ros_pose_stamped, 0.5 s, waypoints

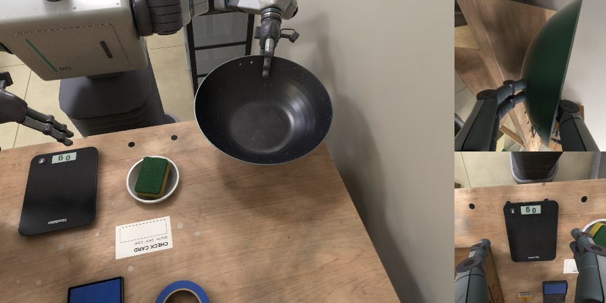R 494 -64 786, -1 0 -100, 1 100 0, 126, tips 0 -75 146, 12 74 147, -12 74 147. L 341 514 742, 83 -29 -48, 46 -14 88, 1, tips 0 6 144, 12 -13 146, -12 -13 146. Camera 913 271 1293, -52 12 -85, 21 98 2
right_pose: {position: {x: 0.4938, y: -0.0645, z: 0.7856}, orientation: {x: -0.004, y: -1.000, z: 0.000, w: 0.003}}
right_gripper: {position: 0.1261}
right_thumb: {thumb_x: 0.0000, thumb_y: -0.0749, thumb_z: 0.1456}
right_index: {index_x: 0.0115, index_y: 0.0736, index_z: 0.1467}
right_middle: {middle_x: -0.0115, middle_y: 0.0736, middle_z: 0.1467}
left_pose: {position: {x: 0.3412, y: 0.5136, z: 0.7418}, orientation: {x: 0.697, y: 0.504, z: 0.294, w: 0.417}}
left_gripper: {position: 0.0014}
left_thumb: {thumb_x: 0.0000, thumb_y: 0.0057, thumb_z: 0.1443}
left_index: {index_x: 0.0115, index_y: -0.0129, index_z: 0.1459}
left_middle: {middle_x: -0.0115, middle_y: -0.0127, middle_z: 0.1457}

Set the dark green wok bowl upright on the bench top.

right_pose: {position: {x: 0.4940, y: -0.0648, z: 0.7861}, orientation: {x: -0.004, y: -1.000, z: -0.001, w: 0.002}}
left_pose: {position: {x: 0.4381, y: 0.4928, z: 0.7253}, orientation: {x: 0.686, y: 0.502, z: 0.307, w: 0.427}}
left_gripper: {position: 0.0000}
left_thumb: {thumb_x: 0.0000, thumb_y: -0.0126, thumb_z: 0.1340}
left_index: {index_x: 0.0115, index_y: 0.0061, index_z: 0.1379}
left_middle: {middle_x: -0.0115, middle_y: 0.0056, middle_z: 0.1379}
